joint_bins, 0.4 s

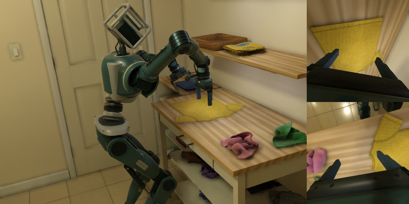R joints -29 136 23 123 -61 59 -134, 372 -261 941, 0 0 -100, 0 100 0, 110. L joints 80 50 -82 124 67 -73 -34, 448 118 906, 39 -26 -88, 85 -27 45, 110. Torso joints 329. Base. Camera -390 -1686 1524, 30 89 -33, 93 -35 -9

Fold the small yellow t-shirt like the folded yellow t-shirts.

128 128 128 128 128 128 128 255 116 127 136 130 161 78 166 255 128 128 128 128
